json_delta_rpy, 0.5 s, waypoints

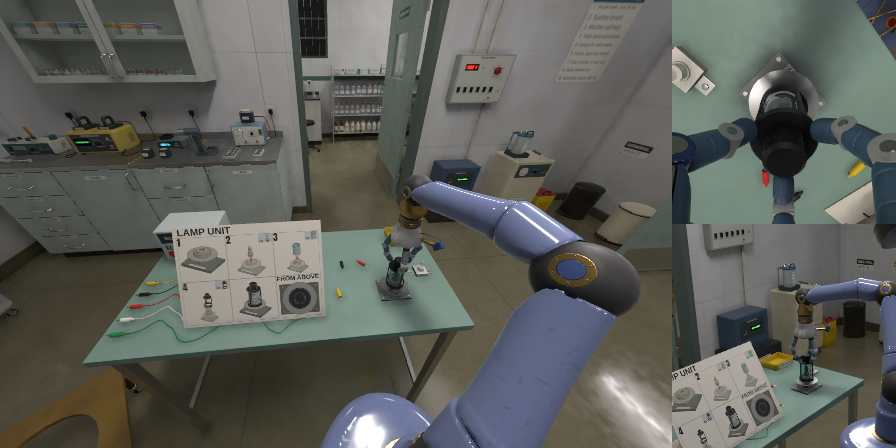R 517 -65 959, 0 1 -100, -34 94 1, 48, tips 0 -32 147, 27 16 146, -28 16 146. Camera 28 148 1467, 81 -2 -59, -3 -100 0

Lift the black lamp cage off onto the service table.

{"arm": {"position": {"x": 0.0, "y": -0.2, "z": 0.0}, "rotation": {"roll": 0.0, "pitch": -0.1, "yaw": 0.2}, "grip": 0.26, "thumb": {"thumb_x": 0.0, "thumb_y": 6.5, "thumb_z": 0.0}, "index": {"index_x": -5.0, "index_y": -2.3, "index_z": 0.0}, "middle": {"middle_x": 4.0, "middle_y": -2.0, "middle_z": 0.0}}}
